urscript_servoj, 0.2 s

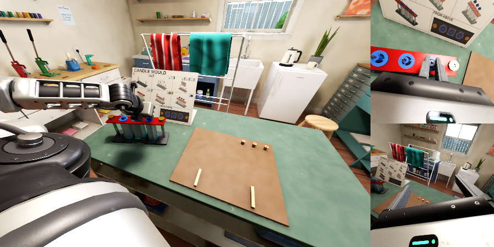R joints 51 57 -2 138 -102 63 2, 394 -161 457, 74 67 -7, 63 -66 40, 110. L joints 65 112 -78 132 -129 56 70, 351 495 143, 55 34 -77, 53 -85 0, 14. Torso joints 438. Base. Head 41 38. Camera 105 57 465, 60 52 -61, 66 -75 0
servoj([0.8979, 0.9926, -0.0354, 2.4055, -1.7760, 1.0985, 0.0423]) # right
rq_move(0) # right
servoj([1.1408, 1.9463, -1.3615, 2.2960, -2.2521, 0.9698, 1.2134]) # left
rq_move(223) # left
set_torso([0.438])
set_base([0.000, 0.000, 0.0000])
set_head([0.7187, 0.6556])

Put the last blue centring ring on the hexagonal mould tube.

servoj([1.1381, 1.9430, -1.3680, 2.2955, -2.2617, 0.9669, 1.2213]) # left
rq_move(255) # left
set_base([0.000, 0.000, 0.0002])
set_head([0.7168, 0.6556])
